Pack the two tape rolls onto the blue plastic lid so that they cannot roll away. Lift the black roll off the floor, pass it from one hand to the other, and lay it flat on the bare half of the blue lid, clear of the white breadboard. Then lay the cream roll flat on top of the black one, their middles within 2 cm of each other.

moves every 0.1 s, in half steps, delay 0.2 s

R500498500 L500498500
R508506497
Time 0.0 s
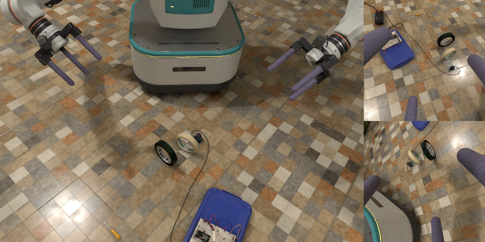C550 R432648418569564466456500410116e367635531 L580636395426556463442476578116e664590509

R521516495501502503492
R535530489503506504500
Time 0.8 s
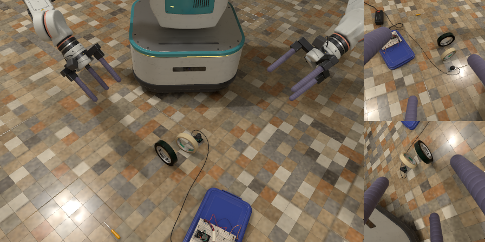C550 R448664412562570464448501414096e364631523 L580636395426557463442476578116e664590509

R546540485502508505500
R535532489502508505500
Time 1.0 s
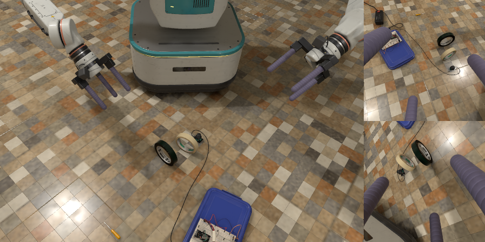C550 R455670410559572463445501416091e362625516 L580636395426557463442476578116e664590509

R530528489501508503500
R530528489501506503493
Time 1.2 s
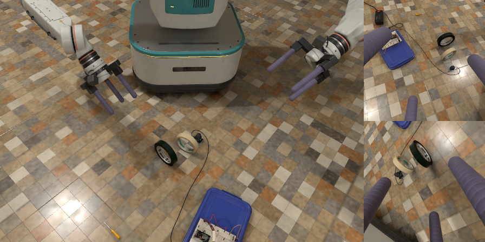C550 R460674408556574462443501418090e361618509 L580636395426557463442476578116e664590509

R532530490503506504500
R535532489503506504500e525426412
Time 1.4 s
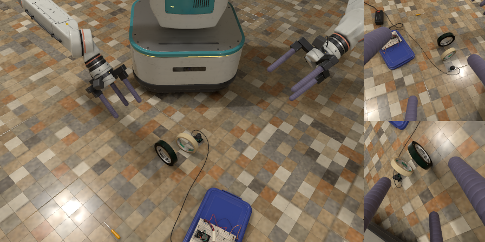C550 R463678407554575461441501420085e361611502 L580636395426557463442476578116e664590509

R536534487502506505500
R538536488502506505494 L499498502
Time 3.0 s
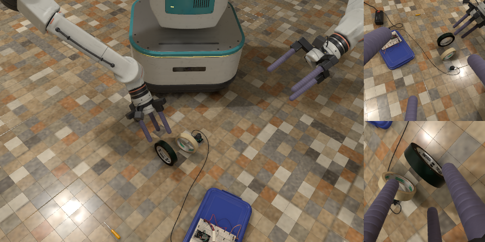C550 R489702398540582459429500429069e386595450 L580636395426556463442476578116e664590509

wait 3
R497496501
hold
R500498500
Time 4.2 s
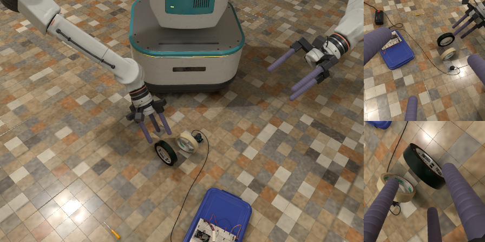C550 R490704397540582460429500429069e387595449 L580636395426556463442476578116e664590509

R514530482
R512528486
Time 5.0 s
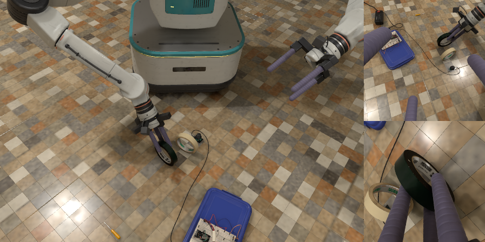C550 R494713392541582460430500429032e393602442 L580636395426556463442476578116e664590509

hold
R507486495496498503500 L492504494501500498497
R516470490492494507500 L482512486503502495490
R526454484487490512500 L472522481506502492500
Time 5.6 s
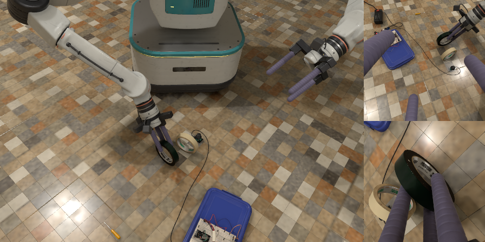C550 R496710391540582458432497427032e395600441 L578637393427558464443476578106e663587506

R532456481479482519500 L452538462512504486491
R529462483479482519500 L450540461510504485500
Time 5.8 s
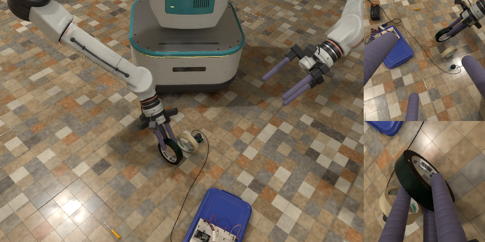C550 R499705389537582456436488424032e399595438 L574641390429562467442476578097e660582499

R527464482478482520500 L450540461511504483492
R526466484478482520500 L450540461513504484500
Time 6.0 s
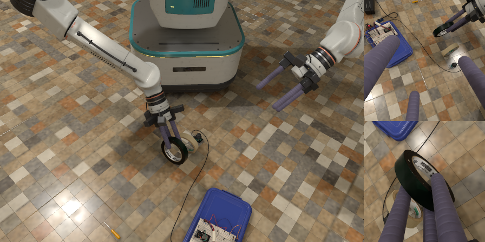C550 R503700386535581452443478421032e404590436 L569645386432568472443475578088e655576489

R526468484479480519500 L450540461513502484491
R526468484479480519500 L450538461510502485500e425480419
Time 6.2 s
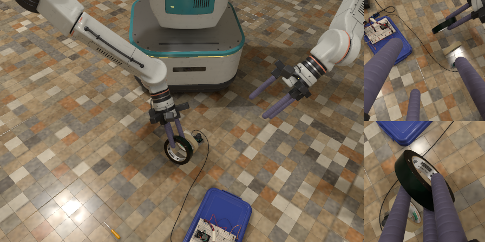C550 R506696384532579448451467419032e409586434 L563650381436573476443475578080e648572479

R526468484478482520500 L451538459510504485491
R526468484478482520500 L453540460511504483500
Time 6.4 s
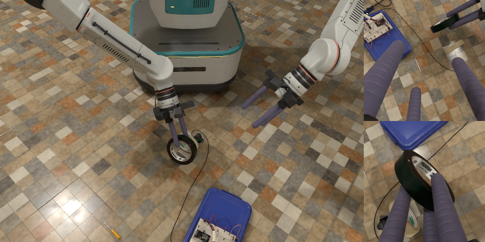C550 R509693383530577444460457419032e414582432 L557655377440578481442474578071e640570469

R525466481479482519500 L452540462511504483491
R526466484479482519500 L452538462510504485500
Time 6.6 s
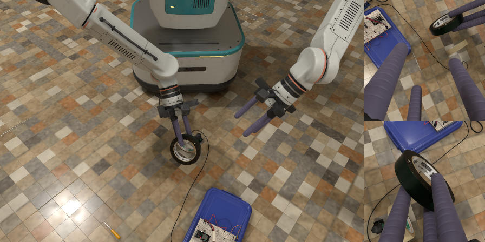C550 R512689381528575440470448420032e420578431 L552659373445582486442475578061e631568461

R528466485478482520500 L452536462510504485494
R526466484478482520500 L457532465509502487500
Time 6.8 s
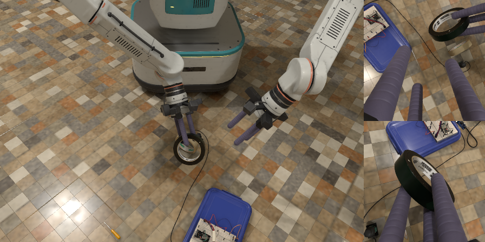C550 R515686379527572436480440423032e425574431 L546664368450586491442475577052e622569453

R525468486479482519500 L465526471508502488500
R522474489484486514500 L474518480505502491500
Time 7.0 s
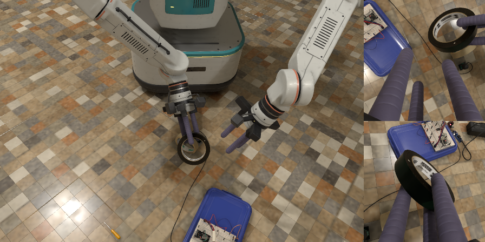C550 R518682377526569432490432427032e431570430 L541669364455589496442474577046e612571446

R515482492488490510500 L484510487503500495500
R506488496 L494504495501500498500
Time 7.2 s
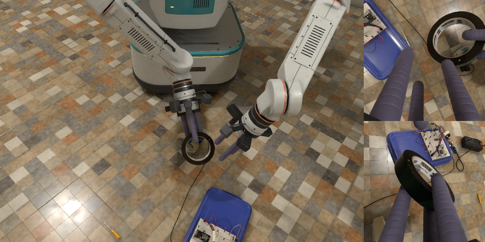C550 R521679375526565429501426432032e436567431 L537672361459591500442474577046e604574441

L498500499498500499497
R500498500
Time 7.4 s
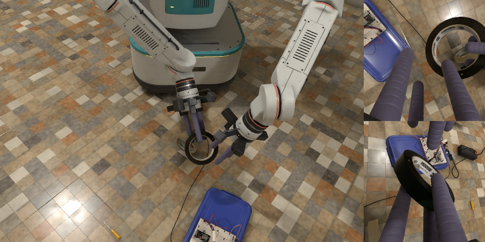C550 R522677374527563427507424436032e439565431 L535673359461592501441474577046e601575439

L500498500
hold
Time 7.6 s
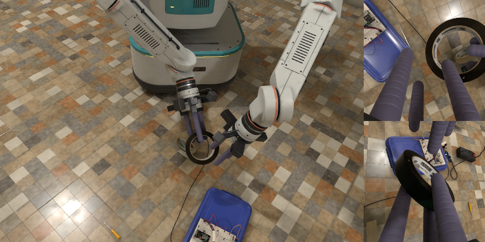C550 R522677374527563427507423436032e439565431 L534674359461592501441475577046e600575439

hold
hold
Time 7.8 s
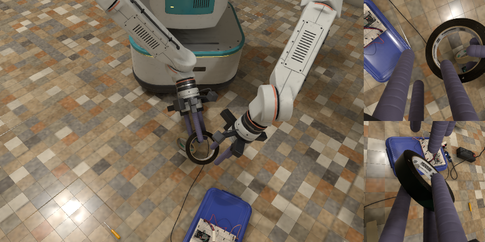C550 R523677374527563427507423436032e439565431 L534674359461592500441475577043e600575439

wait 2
L499496502
hold
L502496501
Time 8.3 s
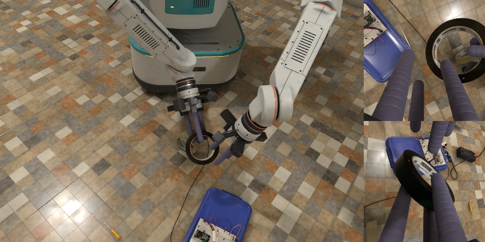C550 R523677374527563427507423436032e439565431 L534674359461592501441475577043e600575439

hold
hold
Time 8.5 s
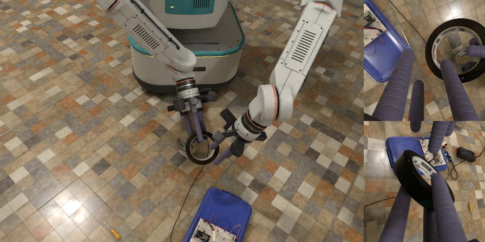C550 R523677374527563427507423436032e439565431 L534674359461592500441475577043e600575439

L495510504
L491522509e492510494
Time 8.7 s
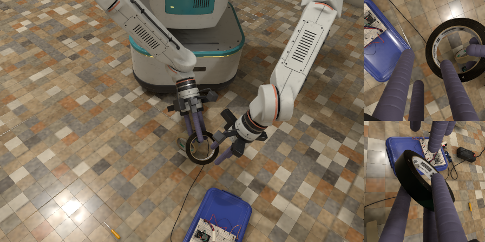C550 R523677374527563427507423436032e439565431 L535674359461592500441475577043e600575439

L489530512e492510494
L490530511500502500500
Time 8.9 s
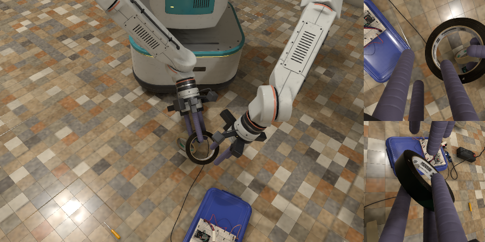C550 R523677374527563427507423436032e439565431 L534675360461592501441475577043e600575439

L490530511
L491524509500500500471
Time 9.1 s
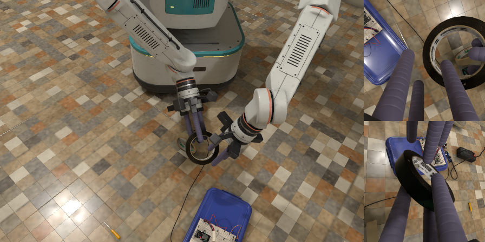C550 R523677374527563427507423436032e439565431 L533679361461592501441475577043e600576438

L495512506
L499504502
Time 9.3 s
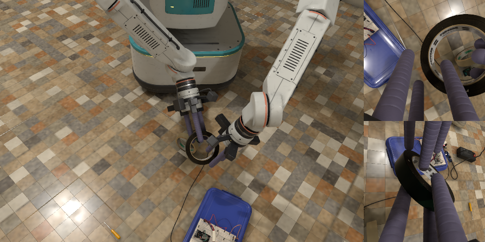C550 R523677374527563427507423436032e439565431 L532682362461592501442474577043e599578438

hold
R502498501500498500500
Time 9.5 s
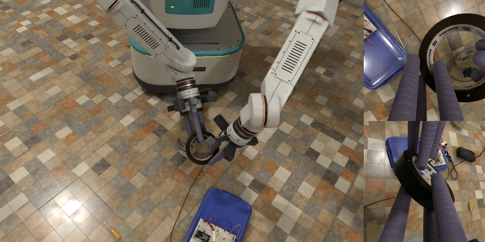C550 R522677374526563427507423436032e439565431 L531684362461592501442475577019e599578437

hold
hold
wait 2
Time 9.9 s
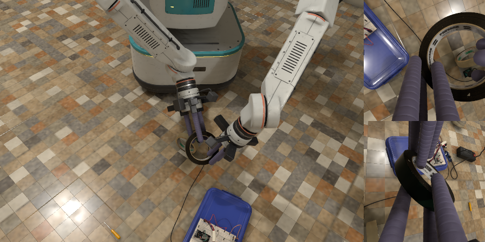C550 R522677374526563427507423436032e439565431 L531684362461592501442474577019e599579437

R502496501500498500528
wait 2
R499498502
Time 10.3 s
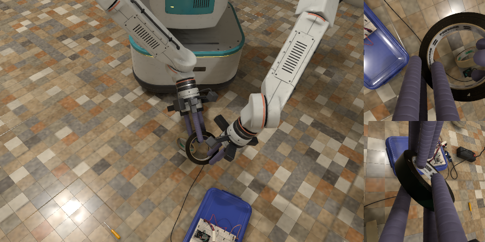C550 R522677374526563427507423436032e439565431 L531684362461592501442474577019e599579437

hold
hold
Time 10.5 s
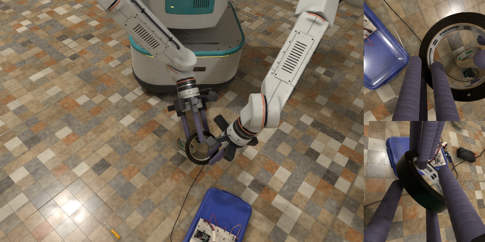C550 R523676374527563427508423436060e439564431 L531684362461592501442475577019e599579437

hold
R499498502
R498496504
R497494505
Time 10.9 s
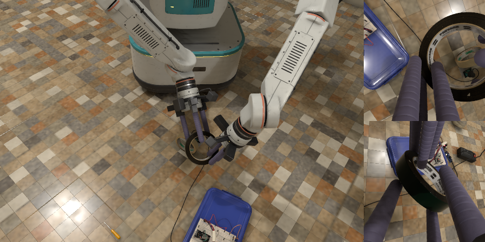C550 R523677374527563427508423436060e439565431 L531684362461592501442475577019e599579437

R497490510 L502502496
R495484515 L507512486498500499500
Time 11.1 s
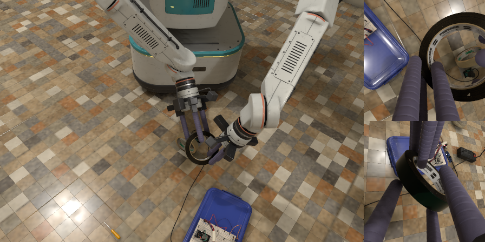C550 R522676374527563427508423436060e439564431 L531684362461592501442475577019e599579437

R491478531499500502500 L511520479494500499500
R486470554502500505500 L515524474488498496500
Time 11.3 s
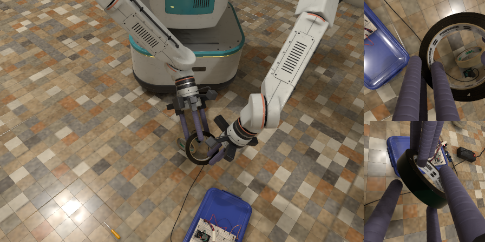C550 R522676375527563427508423436060e438564432 L531684362461592501442475577019e599579437

R492488563502502514495 L522528471480494494500
R508530560505502525500 L526530471472490493500
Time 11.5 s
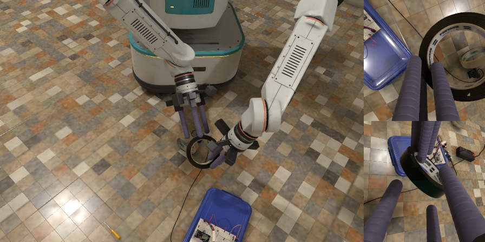C550 R521673379527563427508423436060e437561433 L533687359462592500442476578019e599581436

R519562555508502533490 L531532471469490491500
R522570549507502535500 L530528473466490492500e490480502
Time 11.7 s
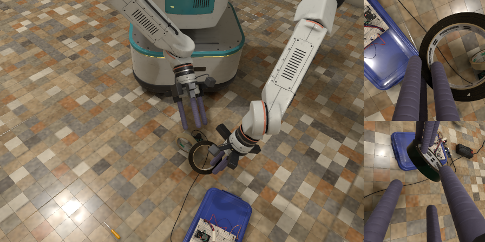C550 R520671385524565428511424436060e440556436 L535690356464593493440483578019e599582436

R522572549507502535485 L530528473464490491500
R521570547508502533500 L532528473465490489500
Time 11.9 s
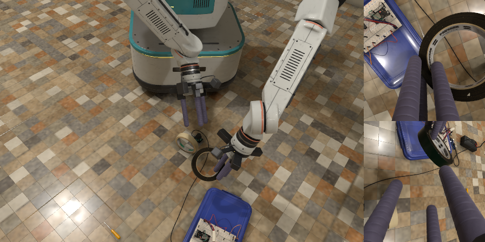C550 R522678391515569430520428433060e453556435 L538694353467592481436494577019e600581437

R520566544507502530495 L529528474469490491500
R517556538506502528500 L528530476472492493500
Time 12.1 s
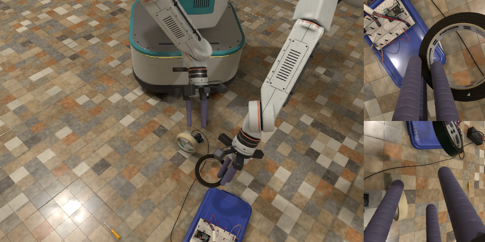C550 R525687397505573431529433431046e467559434 L542697349471590467434506575019e598578437

R515550532505500525497e555554494 L528532476474492494500
R511556526505500521500e527578478 L532536473479494494500
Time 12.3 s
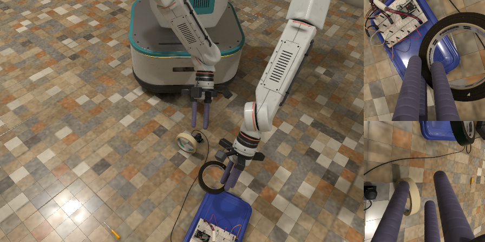C550 R527695402496574433536439429041e478564434 L545701346475586456431517571019e591575436

R505568516504502518500e518592473 L534544468483494494500
R501560503503500513500e502582474 L529542474488496496500
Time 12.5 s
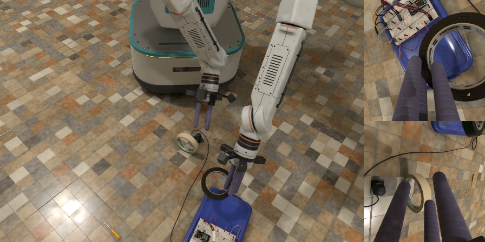C550 R529700405488575435542445428038e485569434 L548705344478582447430524567019e581575435

R496540495e485564477 L521532481
R495518493e483538485 L512516490
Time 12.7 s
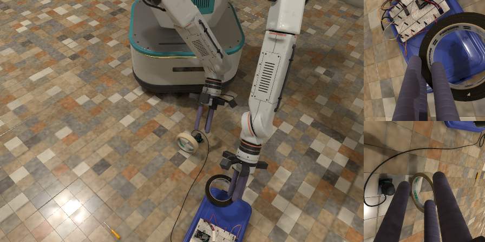C550 R529708407482575437545449427038e487579431 L552710340481579442429530564019e574579433

R497506496500500500500e490516493
L500498500
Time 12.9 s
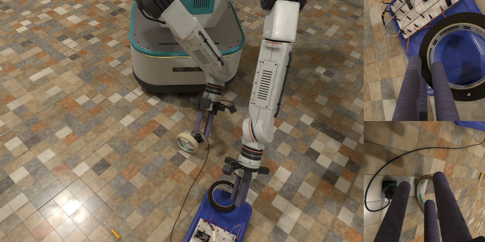C550 R529713407480575437547451427038e486586429 L554714338482578440429532563019e573583432

hold
hold
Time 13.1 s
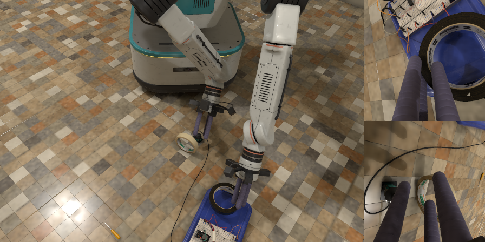C550 R529714406480575437547451427038e485588428 L555715338482578440429532563019e573584432

L499506502
L499520502
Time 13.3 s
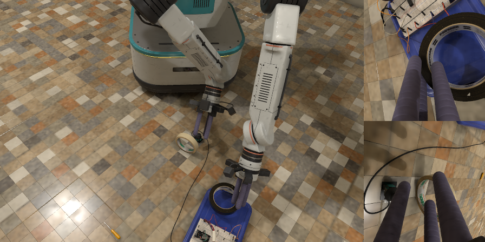C550 R529714406480575437547451427038e485588428 L555715338482578440429532563019e573584432

L499526502
L502524501
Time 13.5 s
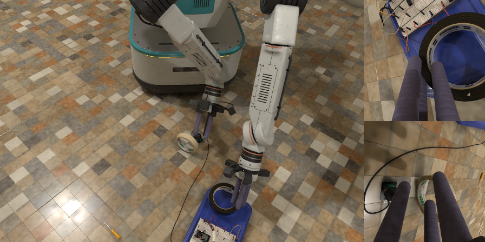C550 R529714406480575437547451427038e485588428 L555716338482578440429532563019e573585432

L501516498
L500508496502500501512
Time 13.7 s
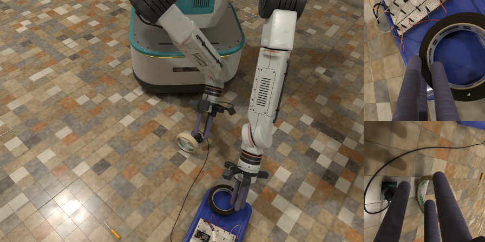C550 R529714406480575437547451427038e485588428 L555720338482578440429532563019e572588431

hold
L501498498
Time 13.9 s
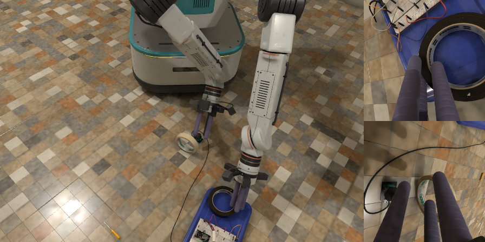C550 R529714406480575437547451427038e485588428 L555722338482578440429532563019e572590431

hold
hold
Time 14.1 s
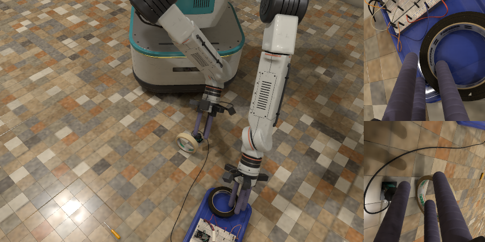C550 R529714406480575437547451427038e485588428 L555722337481578441429531563031e574591431

hold
R497504492 L500480504
R492510485 L501458507498500499503
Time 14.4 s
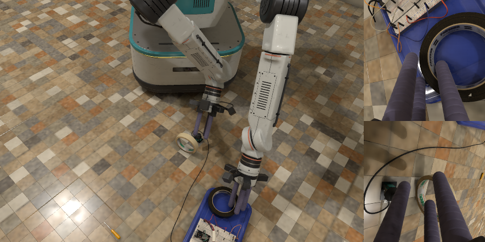C550 R529714406480575437547451427038e485588428 L555722337481578441429531563031e574591431

R490512479 L504436513
R489514478 L512426524500500500517
